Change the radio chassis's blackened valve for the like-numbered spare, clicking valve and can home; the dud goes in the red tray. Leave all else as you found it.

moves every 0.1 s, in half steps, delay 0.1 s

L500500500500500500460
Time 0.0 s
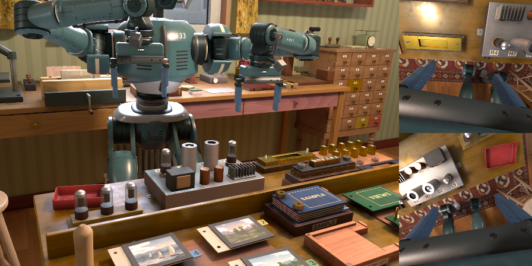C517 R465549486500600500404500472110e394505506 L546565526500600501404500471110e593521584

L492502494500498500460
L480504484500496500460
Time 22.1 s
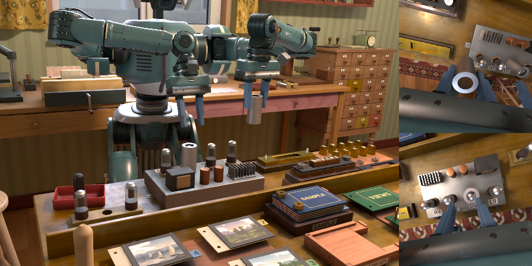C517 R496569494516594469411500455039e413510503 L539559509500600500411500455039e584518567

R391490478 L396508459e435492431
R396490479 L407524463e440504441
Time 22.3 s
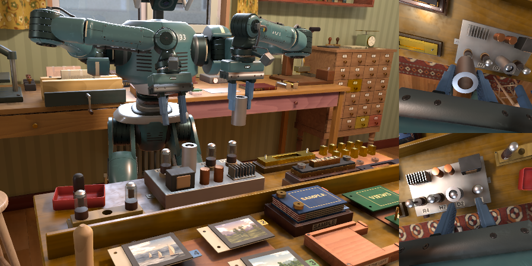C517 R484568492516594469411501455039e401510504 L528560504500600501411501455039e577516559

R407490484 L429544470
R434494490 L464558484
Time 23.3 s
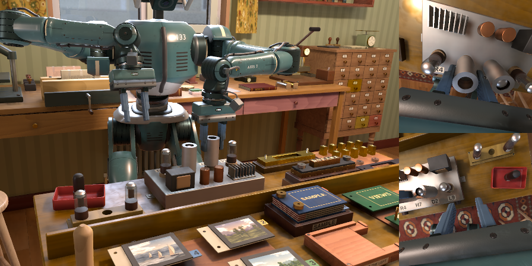C517 R463566488516594469411500455039e380511509 L513588498500600500410500455039e568529549

hold
hold
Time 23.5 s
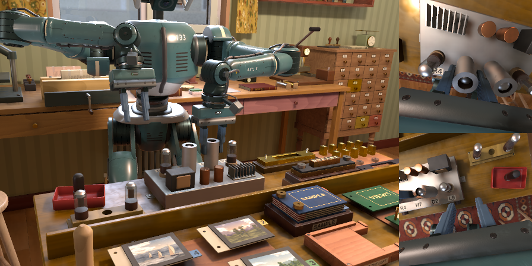C517 R463566488516594469411500455039e380511509 L513589498500600500410500455039e568529550

hold
L500508500
L500518500
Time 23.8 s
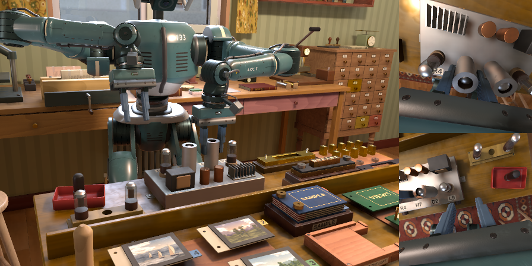C517 R463566488516594469411500455039e380511509 L513589498500600500410500455039e568529550

L500524500
L500528500
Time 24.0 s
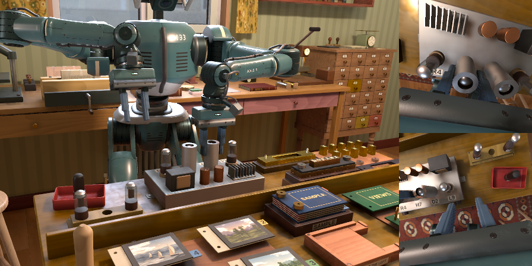C517 R463565488516594469411500455039e380511509 L513590498500600500410500455039e568530549

L500536500
L502542501
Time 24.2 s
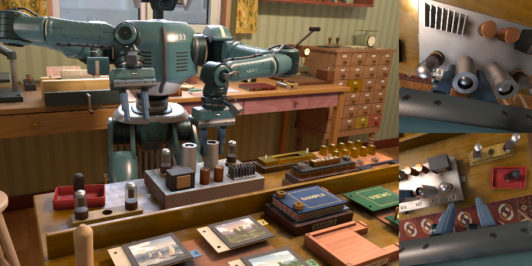C517 R463565489516594469411500455039e380511509 L513591498500600500410500455039e567530549

L502542501
hold
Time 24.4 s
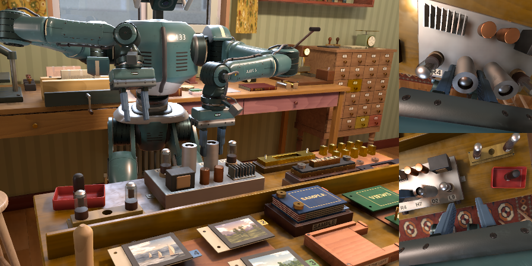C517 R463565489516594469411500455039e380511509 L513591498501600499410500455039e567530549

hold
L502530501
L503518503
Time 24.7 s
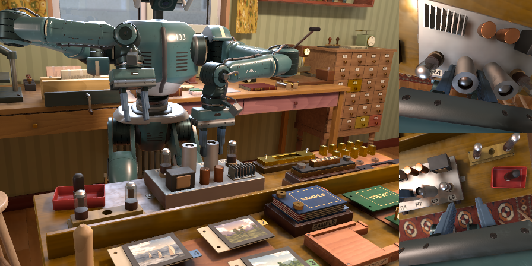C517 R463565489516594469411500455039e380511509 L513591498501600499410500455039e567531549

L502506501
L502496501
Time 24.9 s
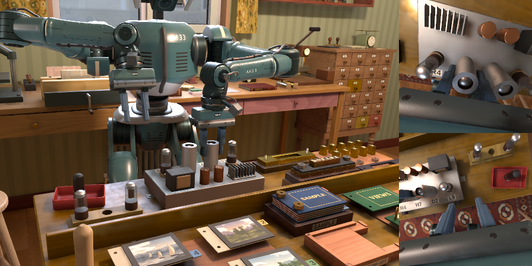C517 R463566488516594469411500455039e380511509 L513591498501600499410500455039e567531549

L500494503
L502492501
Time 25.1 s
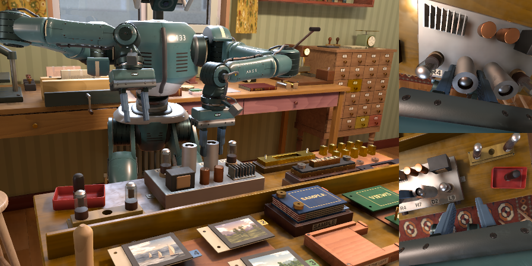C517 R463566488516594469411500455039e380511509 L513591498501600499410500455039e568531549

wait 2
L500500500500500500500
hold
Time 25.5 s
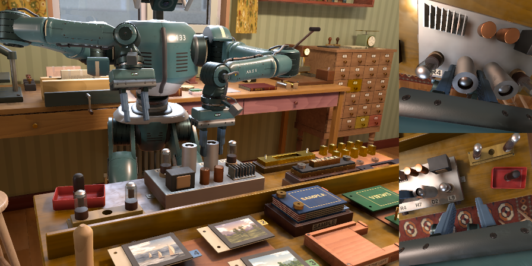C517 R463565488516594469411500455039e380511509 L513591498501600499410500456039e568531549

hold
hold
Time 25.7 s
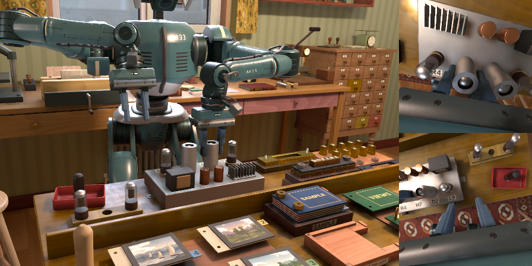C517 R463565488516594469411500455039e380511509 L513591498501600499410500456039e568531549

L502500501500500500513
hold
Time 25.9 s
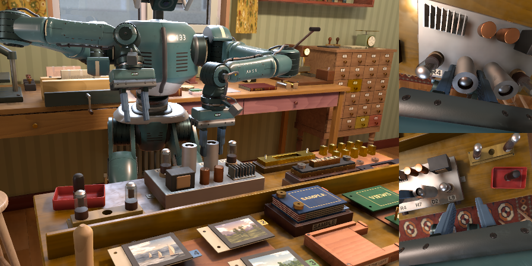C517 R463566488516594469411500455039e380511509 L513591498501600499410500456039e568531549

hold
hold
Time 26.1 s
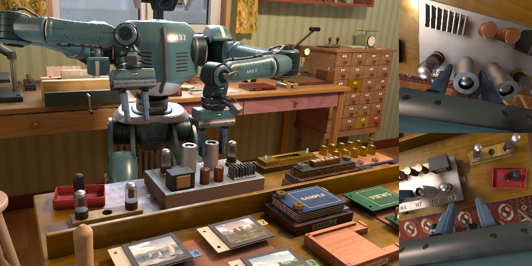C517 R463566488516594469411500455039e380511509 L513591498501600499410500455052e568531549

L498498499
L500480500502500501500
L500458503
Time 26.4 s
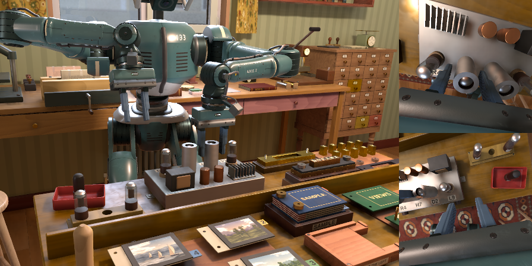C517 R463566488516594469411500455039e380511509 L513591498501600499410500455052e568531549

L503430505
L504410508
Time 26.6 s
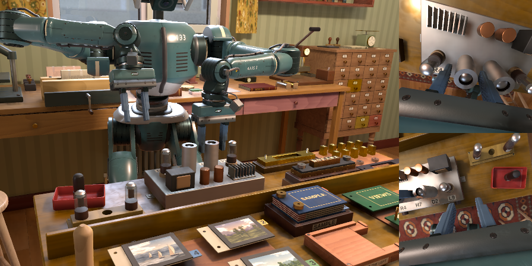C517 R463566488516594469411500455039e380511509 L513587498500600500410500455052e568529550

L509406520
L518414538e522458523
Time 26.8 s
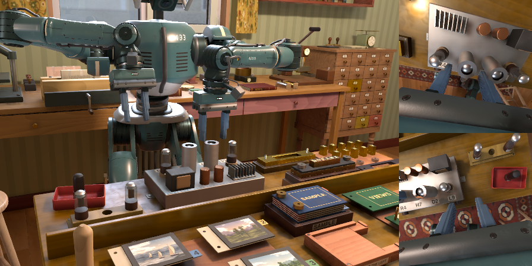C517 R463566488516594469411500455039e380511509 L513577499500600500410500455052e568525550

L520436542e527462530
L513460534e519480521
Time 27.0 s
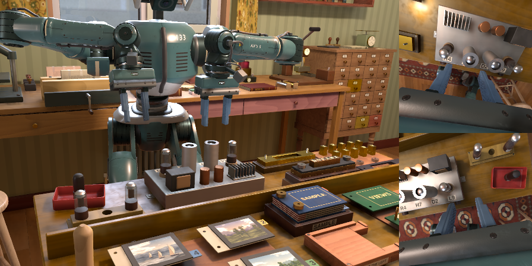C517 R463566488516594469411500455039e380511509 L515568503500600500410500455052e571520552

L508480519e511492512
hold
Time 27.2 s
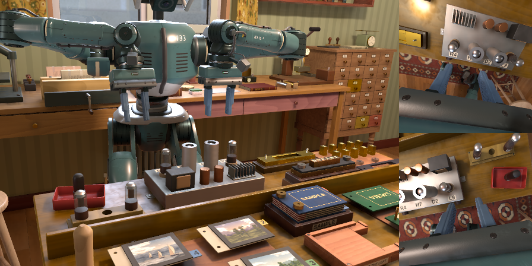C517 R463566488516594469411500455039e380512509 L517563506500600500411500455052e573518555

hold
hold
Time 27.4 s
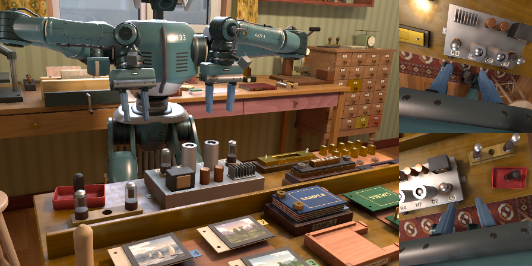C517 R463565488516594469411500455039e380511509 L517562507500600500411500455052e574517556

L500500500
hold
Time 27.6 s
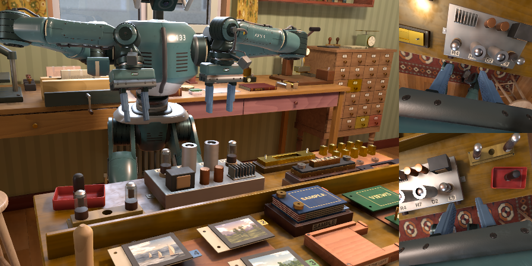C517 R463566488516594469411500455039e380511509 L517562507500600500411500455052e574517556

hold
hold
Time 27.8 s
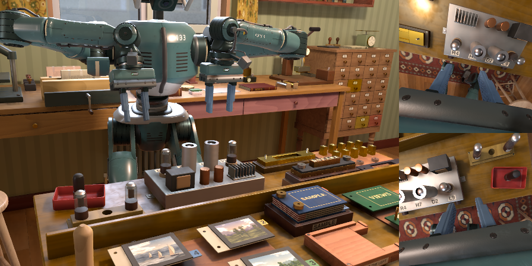C517 R463566488516594469411500455039e380511509 L517562507500600500411500455052e574517556

hold
hold
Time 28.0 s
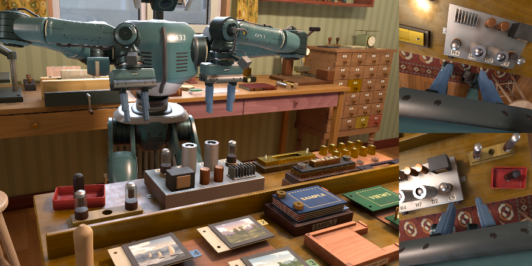C517 R463566488516594469411500455039e380511509 L517562507500600500411500455052e574517556

hold
hold
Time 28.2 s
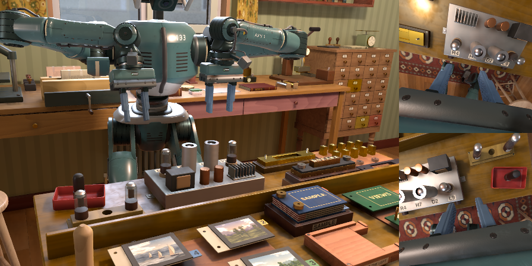C517 R463566488516594469411500455039e380511509 L517562507500600500411500455052e574517556

done
